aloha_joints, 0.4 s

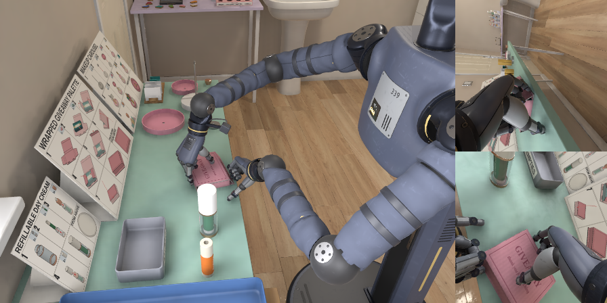R joints 56 43 -67 88 66 -69 1, 548 -212 33, -24 -20 -95, 72 61 -32, 57, tips 15 -5 125, 17 90 127, 6 44 75, -10 40 66, -21 39 59. L joints 45 12 -83 96 24 -43 -24, 452 -159 12, 61 -14 -78, 20 98 -2, 59, tips 13 5 124, 14 -94 126, 6 -44 74, -10 -40 66, -21 -39 60. Torso joints 669. Base. Camera 560 718 778, -9 -81 -58, -99 11 0
[0.788, 0.201, -1.447, 1.674, 0.426, -0.746, -0.420, 0.61, 0.013, 0.005, 0.124, 0.014, -0.094, 0.126, 0.006, -0.044, 0.074, -0.010, -0.040, 0.066, -0.021, -0.039, 0.060, 0.972, 0.750, -1.168, 1.540, 1.146, -1.206, 0.011, 0.59, 0.015, -0.005, 0.125, 0.017, 0.090, 0.127, 0.006, 0.044, 0.075, -0.010, 0.040, 0.066, -0.021, 0.039, 0.059, 0.669, 0.000, 0.000, 0.000]

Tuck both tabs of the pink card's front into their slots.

[0.795, 0.194, -1.455, 1.651, 0.420, -0.763, -0.410, 0.46, 0.015, 0.005, 0.124, 0.018, -0.086, 0.127, 0.006, -0.044, 0.074, -0.010, -0.040, 0.066, -0.021, -0.039, 0.060, 0.972, 0.748, -1.170, 1.533, 1.151, -1.208, 0.001, 0.58, 0.015, -0.005, 0.125, 0.016, 0.089, 0.127, 0.006, 0.044, 0.075, -0.010, 0.040, 0.067, -0.021, 0.039, 0.059, 0.669, 0.000, 0.000, 0.000]
